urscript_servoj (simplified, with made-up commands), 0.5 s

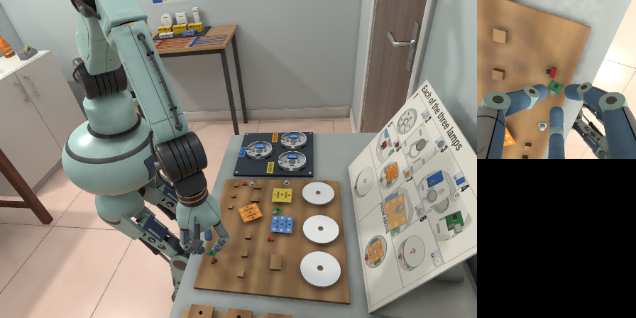R joints 44 37 100 9 37 143, 346 -357 44, -1 0 -100, -97 23 1, 25, tips 0 -21 147, 17 10 147, -18 10 147. Torso joints 264. Base. Camera 581 -759 617, -24 75 -61, 97 20 -14
servoj([0.7608, 0.6540, 1.7539, 0.1591, 0.6393, 2.4933])
rq_move(210)
set_thumb([0.000, -0.021, 0.147])
set_index([0.017, 0.010, 0.147])
set_middle([-0.018, 0.010, 0.147])
set_torso([0.264])
set_base([0.000, 0.000, 0.0000])

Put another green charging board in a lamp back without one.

servoj([0.7624, 0.6664, 1.7533, 0.1739, 0.6273, 2.4979])
rq_move(209)
set_thumb([0.000, -0.022, 0.147])
set_index([0.018, 0.010, 0.147])
